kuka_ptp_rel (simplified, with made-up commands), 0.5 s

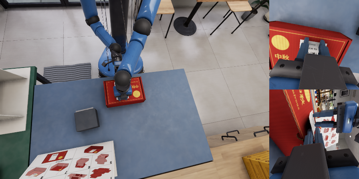R joints -24 -7 110 133 33 136, 580 -90 104, 98 0 -18, 18 0 98, 9. L joints -28 58 39 -4 -90 28, 683 -90 99, 15 0 -99, 0 -100 0, 30. Torso joints 627. Base. Camera 871 -136 843, -29 16 -94, 18 98 11

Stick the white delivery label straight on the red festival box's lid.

R: PTP_REL {A1 -0.72, A2 -6.40, A3 6.82, A4 -0.53, A5 0.75, A6 0.38}
R: GRIP(9.3)
L: PTP_REL {A1 -0.14, A2 -0.91, A3 3.94, A4 -0.04, A5 -2.96, A6 -0.08}
L: GRIP(30.1)
